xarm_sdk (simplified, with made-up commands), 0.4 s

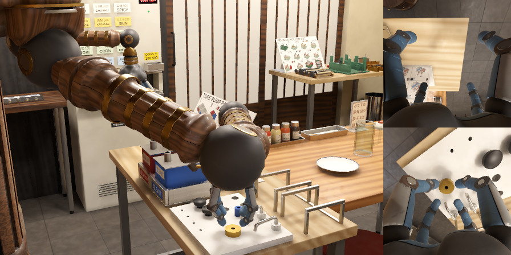R 519 -245 56, 0 0 -100, 97 26 0, 58, tips 0 -39 179, 39 0 179, 0 38 179, -38 0 179. L 498 570 194, 1 -1 -100, -70 71 -1, 176, tips 0 98 179, 97 0 179, 0 -98 179, -98 0 179. Base. Camera -26 -1191 639, 39 87 -29, 91 -42 -2
right.set_servo_cartesian([519.5, -244.6, 56.4, 179.8, 0.0, 105.0])
right.set_gripper_position(251)
right.move_thumb(0.0, -38.8, 178.8)
right.move_index(38.7, -0.1, 179.0)
right.move_middle(-0.3, 38.5, 179.0)
right.move_ring(-38.3, 0.2, 179.1)
left.set_servo_cartesian([498.2, 570.1, 194.0, -179.2, -0.4, -135.6])
left.set_gripper_position(765)
left.move_thumb(0.0, 98.0, 179.0)
left.move_index(97.5, -0.2, 178.8)
left.move_middle(0.0, -97.5, 179.0)
left.move_ring(-97.9, 0.0, 178.7)
base.move(0.0, 0.0, 0.0)

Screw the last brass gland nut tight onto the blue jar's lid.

right.set_servo_cartesian([518.9, -245.4, 35.4, 179.9, 0.0, 105.0])
right.set_gripper_position(253)
right.move_thumb(0.0, -39.1, 178.7)
right.move_index(39.2, 0.0, 179.3)
right.move_middle(-0.5, 39.1, 179.4)
right.move_ring(-39.0, 0.2, 179.0)
left.set_servo_cartesian([498.1, 570.1, 194.2, -179.1, -0.4, -135.6])
left.set_gripper_position(766)
left.move_thumb(0.0, 98.3, 179.2)
left.move_index(97.5, -0.1, 178.8)
left.move_middle(0.8, -98.4, 179.4)
left.move_ring(-98.1, 0.7, 178.6)
